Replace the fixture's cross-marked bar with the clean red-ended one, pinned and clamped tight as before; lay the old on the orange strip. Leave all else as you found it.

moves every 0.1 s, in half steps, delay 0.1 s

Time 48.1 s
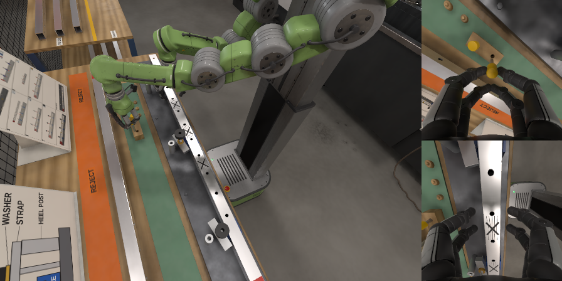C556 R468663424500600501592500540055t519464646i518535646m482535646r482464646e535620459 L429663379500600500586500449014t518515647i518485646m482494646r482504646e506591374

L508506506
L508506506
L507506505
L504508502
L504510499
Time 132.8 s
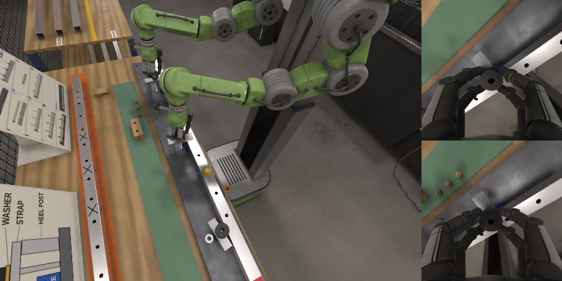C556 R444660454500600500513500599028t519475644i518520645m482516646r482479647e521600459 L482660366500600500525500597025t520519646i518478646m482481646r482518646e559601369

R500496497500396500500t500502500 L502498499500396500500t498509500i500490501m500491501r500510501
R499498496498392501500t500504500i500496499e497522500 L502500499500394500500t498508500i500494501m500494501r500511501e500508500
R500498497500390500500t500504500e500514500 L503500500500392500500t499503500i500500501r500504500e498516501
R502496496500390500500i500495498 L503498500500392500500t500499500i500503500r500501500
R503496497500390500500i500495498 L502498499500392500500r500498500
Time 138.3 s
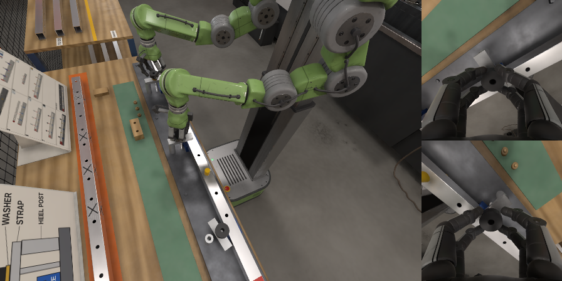C556 R443660453500600500403500523030t520478645i518524646m482519645r482478646e520607459 L482661366500600500519500598012t524512643i518484645m482487644r482518645e559602369

R503500500500444500500t498504502i500494501
Rt499497502i500496501m500502501r500499501
Rt500510496i500484494m500483494r500519494
Rt500522489i500470484m500466483r500535483
Rt500524489i500470483m500467482r500535482
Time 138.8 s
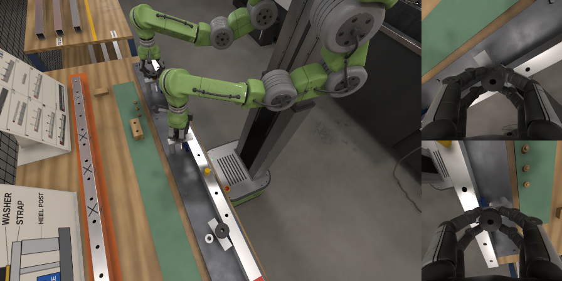C556 R443660453500600500402500480025t519478646i518518646m482518645r482478646e520609459 L482661366500600500519500598012t524512643i518484645m482487644r482518645e559602369

Rt499521491i500472485m500471485r500532484
Ri500473486r500531485
Rt498523490i500469483m500469483r500534482
R503496500500504500500t498518493i500475488m500474488r500528487
R503496500500526500500
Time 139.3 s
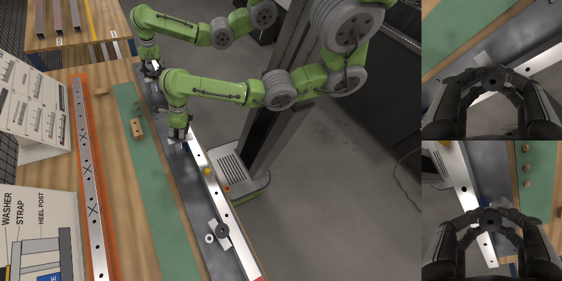C556 R443660453500600500402500480020t520481645i518516644m482515644r482481645e520609459 L482661366500600500519500598012t524512643i518484645m482487644r482518645e559602369

R503496500498554501500t498520491i500473486m500472485r500530485
R503496500498574501500t499523489i500469483m500468482r500535482
R503496500500584500500t499526487i500466479m500465478r500538478
R502496499500590500500t499527486i500464478m500463476r500540476e497490500
R503496497500596503500
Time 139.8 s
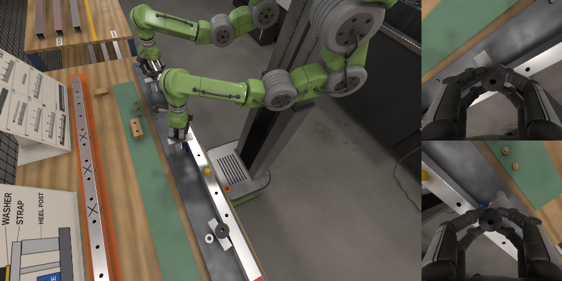C556 R443660454500600500408500539019t520481645i518516644m482514644r482481645e520606459 L482661366500600500519500598012t524512643i518484645m482487644r482518645e559602369

R503496497500598503500
R500496497498598501500
R500496497498594501500
R500496497498590501500
R497494497498580501500e497492500 Le500494500
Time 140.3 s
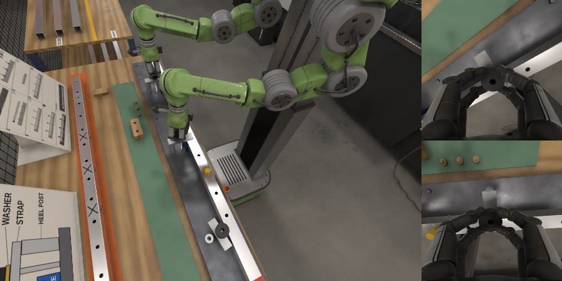C556 R444661454500600501472499596019t520482644i518516644m482514644r482482645e521602459 L482661366500600500519500598012t524512643i518484645m482487644r482518645e559602369

R497494497498568501500
R499494498500542503500t498524488i501465479m501462475r501540476
hold
hold
Rt499518492i501473486m501469483r501531484 Lt495479487i500538476m500535476r500460476
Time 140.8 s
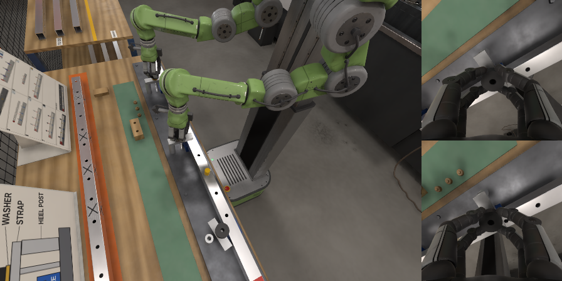C556 R444661454501600501510499600017t520483644i518516644m482515645r482482645e521601459 L482661366500600500519500598012t524512643i518484645m482487644r482518645e559601369

Rt500506498i500490496m500488496r500512496 L504490502t495485492i500528485m500525485r500470485
R499492498t500499500i500501500m500500501r500500501 Lt495502499i500506497m500502497r500493497
R499490498t500499500m500501500r500499500 L504486502t495516503i500488502m500485502r500510502
R499470498t500498500i500501500m500501500r500498500e496496501 L504464499500506500500t495519503i500486502m500482502r500513502
R500448500498502501500t500501500i500498500m500497499r500501499e494496500 L505446493500498500500t498509502i500493501m500489502r500506501e496488498
R501430502t500498500i500501500m500499499r500499499e492490499 L505456472500470500500t498506501i500494501m500493501r500506501
R503424500t499490501i500511501m500511500r500491500 L505472448500442500500t499506500i500492500m500492500r500507500
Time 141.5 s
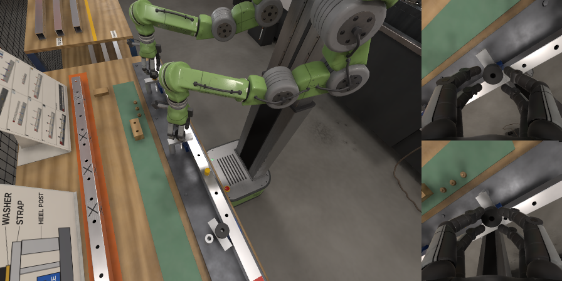C556 R443654454499600500511500599022t520480644i518518645m482518646r482479646e520600459 L482654365500600500520500598041t519529647i518472647m482472647r482528647e559599369

R502426499t499482502i500518501m500519501r500484501 L505484427500420500500t499512500i500487500m500488500r500513500
R504440499t499479502i500522501m500522501r500480501 L507496414502404499500t500515500i500484500m500484500r500516500
R504466502t499487501i500516501m500516501 L507500411500398500500t500517500i500482500m500482500r500518500
R503488500t500493500 L507500411499398498500t500517500i500482500m500482500r500518500
Rt500498500i500504500 L509498413499400498500t500517500i500482500m500482500r500519500
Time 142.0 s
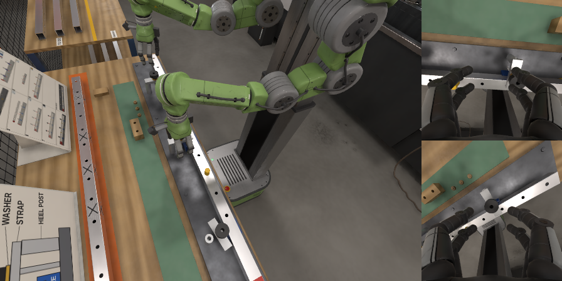C556 R443638454499600500511500599064t519459647i518539646m482539647r482461646e519594459 L483650346499600501446499584074t518546647i518455647m482456647r482544647e557601364

L510498414499400498500r500513499
L516498415497400500500
L520498416497400500500
Rm500501500 L527500418500398500500
L531500420500398500500
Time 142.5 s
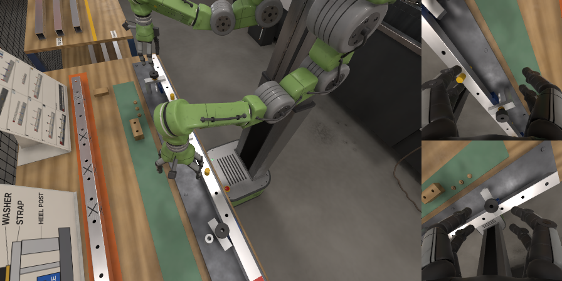C556 R443638454500600500511500599070t519457647i518543646m482542647r482458646e519594459 L486650322500600500400500504108t518562647i518438647m482438647r482563647e553604357

L536500423497398500500
L541500425497400500500
R501498502 L548502427500400500500
L552502428500398500500
L552502428499398498500
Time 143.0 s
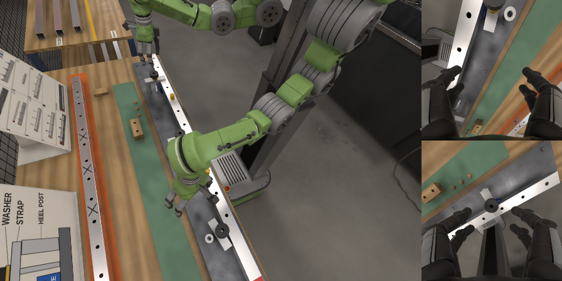C556 R443638454500600500511500599070t519457647i518543646m482543647r482458646e518594459 L496651301499600501440500420109t518562647i518438647m482438647r482563646e553607349

L552502428499400498500
L552502428499402498500
L548502434500406500500
L539500447500424500500
L529500464499446498500
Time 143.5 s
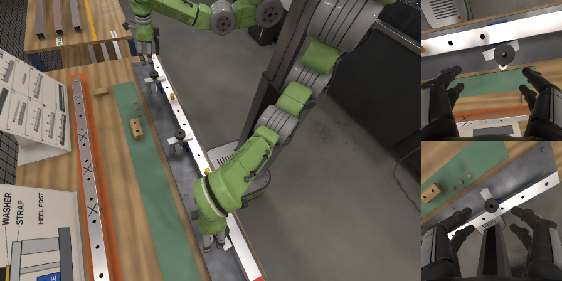C556 R443638454500600500511500599070t519457647i518543646m482543647r482458646e518594459 L510652281499600501529501404109t518562647i518438647m482438647r482563646e555610340

L515498481499472498500
L506498495
hold
L501498504500500500500
hold
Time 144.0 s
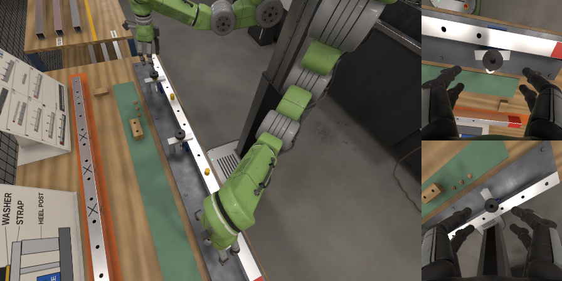C556 R443638453500600500511500599070t519457647i518543646m482543647r482458646e518594459 L513652276500600501552501415109t518562647i518438647m482438647r482563646e555610337

hold
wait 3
L501500504
hold
hold
hold
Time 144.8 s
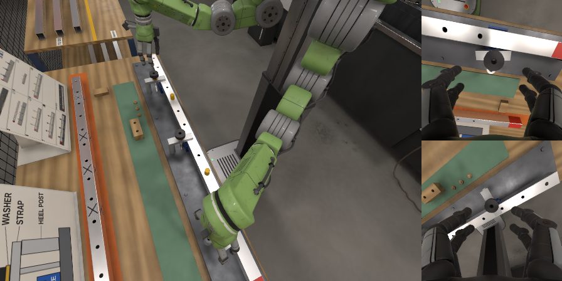C556 R443638454500600500511500599070t519457647i518543646m482543647r482458646e518594459 L513652276500600501553501415109t518562647i518438647m482438647r482563646e555611337

L504524502497498500500
L507550505
Re494520500 L508570506497496500500e505516509
L510576505497496500500
L511574506497496500500
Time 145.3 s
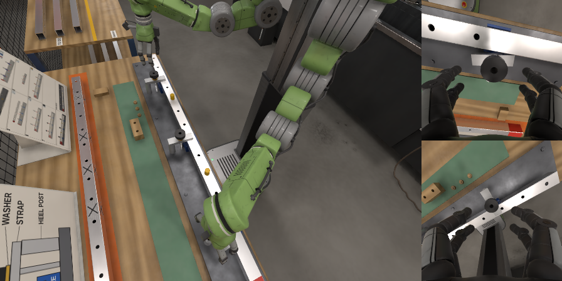C556 R443638454500600500511500599070t519457647i518543646m482543647r482458646e518595459 L514664277501600500554499416109t518563647i518438647m482438647r482563646e557614339

L508558503t500496499i500501499m500501499r500497500
L507534502497500500500t500490499i500507499m500507499r500491500
L504512502t500488500i500511500m500511500r500487500
Lt500493500i500512500m500512500r500487500
Lt500505500i500501500m500513500r500487500
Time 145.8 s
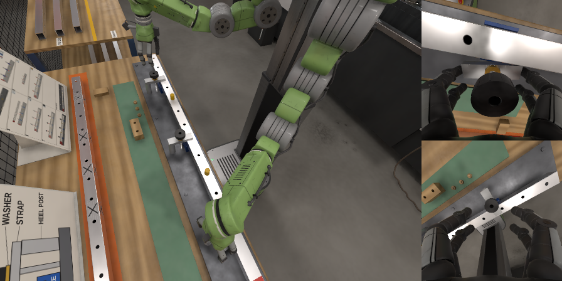C556 R443638453500600500511500599070t519457647i518543646m482543647r482458646e518596459 L516675277501600498555498417096t518556646i518443646m482446647r482553646e558618342

R501500504 Lt500503500i500502500m500505500r500499500
Lt500498501i500507501m500502500r500497500
Lt500492501i500513501m500506500r500493500
Lt500490501i500517501m500510500r500488500
hold
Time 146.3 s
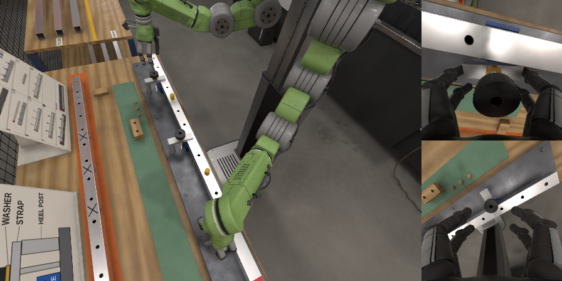C556 R443638454500600500511500599070t519457647i518543646m482543647r482458646e518596459 L516675277501600498555498417096t518558647i518446646m482456647r482542646e558618342

L501498502498500501500t500484500i500522499m500512499r500488499
L501492502498504504500
L503486503498508507500m500506499
L503480503496508511500
L503476503495508512500
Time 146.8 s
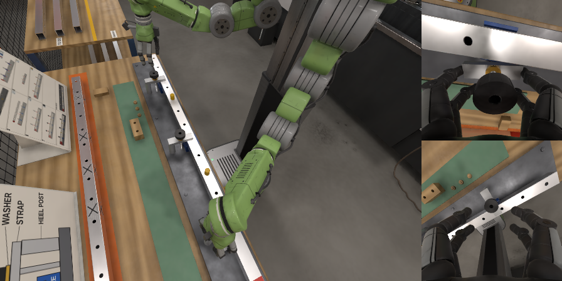C556 R443638454500600500511500599070t519457647i518543646m482543647r482458646e518596459 L516674277497600497552499415094t518556646i518446646m482470646r482529646e560619343

L503472503495508510500
L503470503497506505500
L500476503
L501484502500498500500
L501492502502488499500
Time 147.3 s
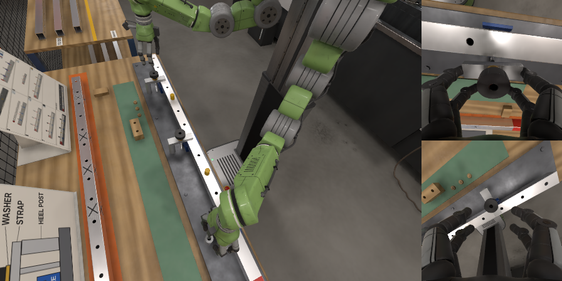C556 R443638454500600500511500599070t519457647i518543646m482543647r482458646e518596459 L516668277491599494548499412094t518556646i518446646m482470645r482529646e562619346

L502496499502476496500
L503494497500468497500
L504494499499462498500
L507494499498458501500
L507494499497454505500
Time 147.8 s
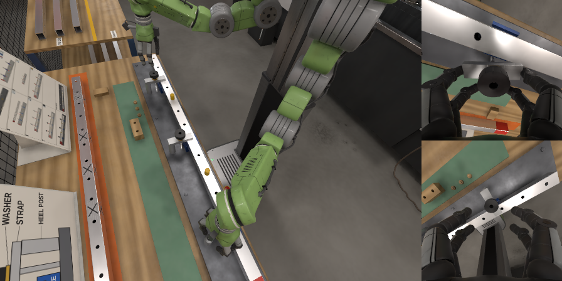C556 R443638454500600500511500599070t519457647i518543646m482543647r482458646e518596459 L516668276494600492570498429094t518556646i518446646m482470645r482529646e561619345

L508494501497452508500
L508494501497450508500
L508494501500448506500
L508494501500446503500
L508496501502446499500
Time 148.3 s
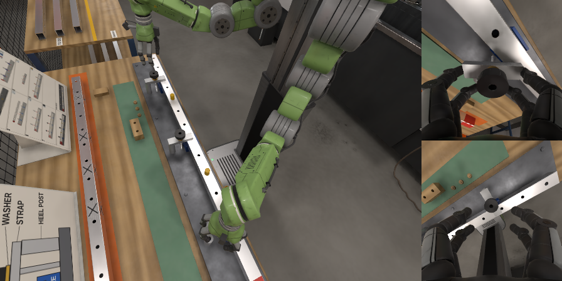C556 R443638454500600500511500599070t519457647i518543646m482543647r482458646e518596459 L518667275493599487595503469094t518556646i518446646m482470645r482529646e563621348

L507496502503448497500
L507496502503450497500
L508496503503452497500
L507496505502454499500
L507496505502460499500
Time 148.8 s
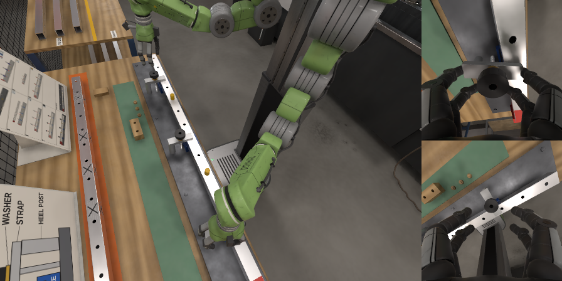C556 R443638454500600500511500599070t519457647i518543646m482543647r482458646e518596459 L520667275502599487599500516094t518556646i518446646m482470645r482529646e562621346

L505494506500466500500
L504494505500472500500
L504496505501484502500
hold
L501494504500500500500
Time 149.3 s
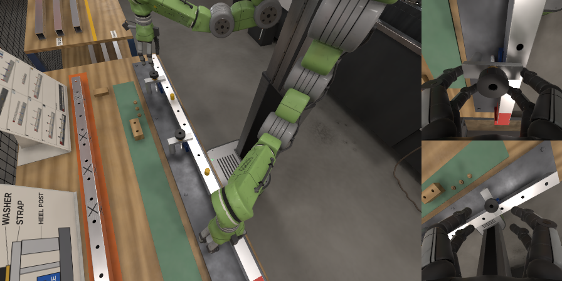C556 R443638454500600500511500599070t519457647i518543646m482543647r482458646e518596459 L521667275505599488591500540094t518556646i518445646m482470645r482529646e561621345

hold
hold
L501496504t500493501i500511501
Lt500499500i500500501
Lt500501500i500499500m500499500r500501500
L500494503503500500500t500502500i500499500m500498500r500502500
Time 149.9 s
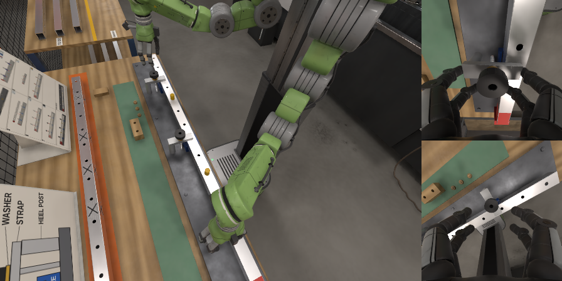C556 R443638454500600500511500599070t519457647i518543646m482543647r482458646e518596459 L521667276505599488592500540097t518557646i518444647m482470645r482529646e561621346

L501484502514500507500t500502500i500499500m500497500r500503500
L503474500523498512500t501492500i500501500m500501501r500500501
L501478502518478508500t501484500i500512501m500509499r500491499
L500486506507456502500t500471498i500533498m500528492r500472491
L499490511502436499500t500496501i500501500m500500501r500500501
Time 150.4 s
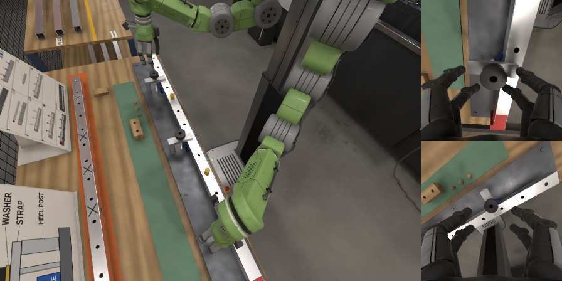C556 R443638454500600500511500599070t519457647i518543646m482543647r482458646e518596459 L521663276500600500586500551081t519546646i518449647m482473645r482526645e560618341

L498488513500422500500t500499501i500497500m500493503
L496488514500416500500t500499501i500495500
L496488514500418500500t500489500i500509499m500494501
L496490511500428500500t500489500i500511500
L499492508500444500500t500494500i500512500m500502500r500498500
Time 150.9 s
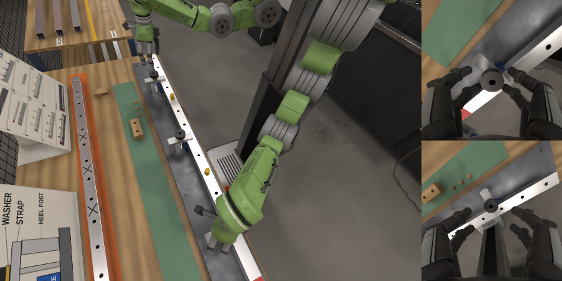C556 R443638454500600500511500599070t519457647i518543646m482543647r482458646e518596459 L520660279500600500531500595058t518533647i518459647m482472647r482528647e559620341

L500496506500468500500t500492500i500512500m500508500r500492500
Lt500488500i500512500m500512500r500487500
L501500502t500487500i500512500m500512500r500488500
Lt500494500i500512500m500500499r500494500
Lt500496499i500509499m500507498r500493498
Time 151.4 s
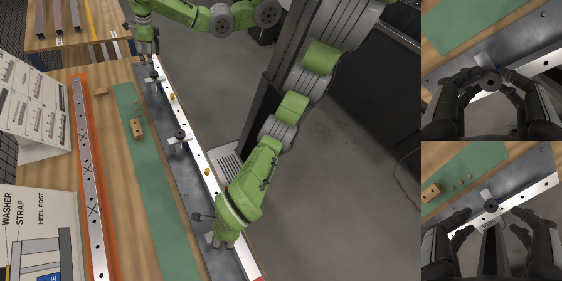C556 R443638454500600500511500599070t519457647i518543646m482543647r482458646e518596459 L519660280500600500511500599025t519518647i518477647m482478648r482520648e559620342

Lt500488495i500515494m500521492r500480492
Lt500479490i500527486m500534484r500467483
Lt500479489i500529485m500536482r500466481
R501498502 Li500527486
Lm500535483r500467482
L501496502500504500500i500527486
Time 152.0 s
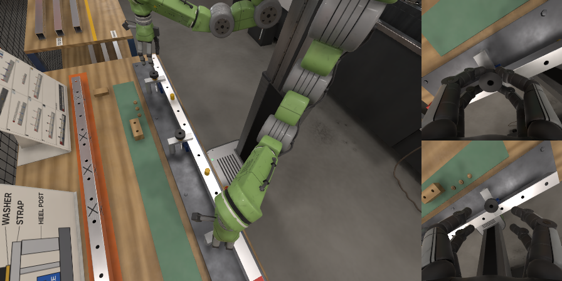C556 R443638454500600500511500599070t519457647i518543646m482543647r482458646e518596459 L520660280500600500511500599015t519513645i518482645m482479646r482517646e559620342

L501496502500530500500t499482491r500467482
L500496503498558501500
L500496503500574503500t498480490i500529485m500537481r500465480
L500496503501580502500t498477487i500533481m500540477r500461476
L498496501500582500500t498474485i500537478m500544473r500458472
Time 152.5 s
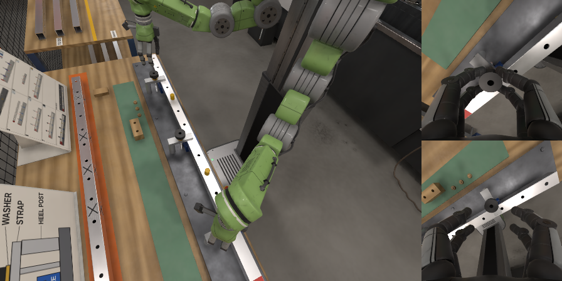C556 R443638454500600500511500599070t519457647i518543646m482543647r482458646e518596459 L520660280500600500546500589015t520513645i518482645m482480646r482517646e560620342

L498496501500586500500t499473484i500538477m500545472r500456471
L498496501498590501500
L497496503500592503500
L498496504501594502500
L498496504501596502500
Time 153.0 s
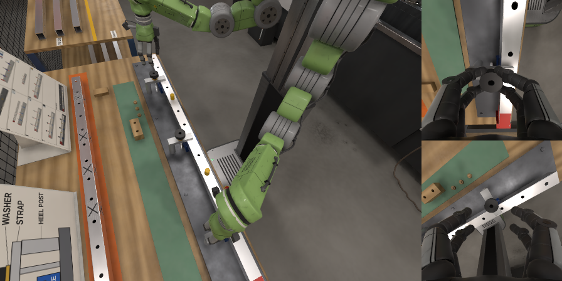C556 R443638454500600500511500599070t519457647i518543646m482543647r482458646e518596459 L520660280500600500596500528011t521511644i518484645m482482646r482517646e560618343

L498496504500598500500
L498496504500600500500
L497496505501602502500
L497496505501602502500t497476486i500536478m500542474r500456472
L497496505501602502500
